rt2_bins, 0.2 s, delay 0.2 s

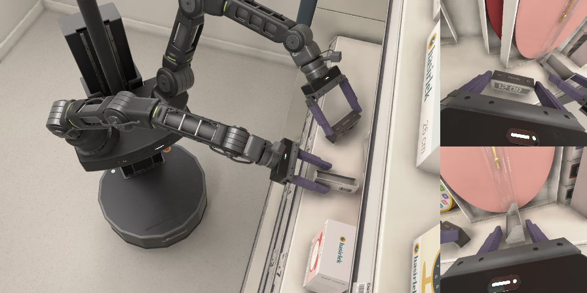R 673 381 1219, 63 71 -31, 75 -67 0, 62. L 554 520 1247, 80 18 -57, 22 -98 0, 110. Camera 937 -72 2115, -46 24 -86, 46 89 0

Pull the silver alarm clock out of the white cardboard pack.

0 112 111 135 128 128 128 111 114 125 138 128 128 128 0
